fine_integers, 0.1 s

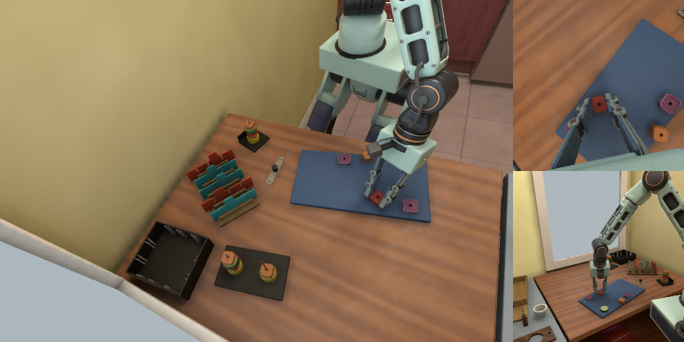R 404 291 42, 26 -5 -96, -17 -99 1, 31. Base. Camera 794 404 689, -32 -51 -80, -67 72 -19
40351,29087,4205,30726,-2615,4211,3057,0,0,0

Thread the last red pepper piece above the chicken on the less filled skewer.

40489,29042,6630,30717,-2620,4211,2926,-13,10,0
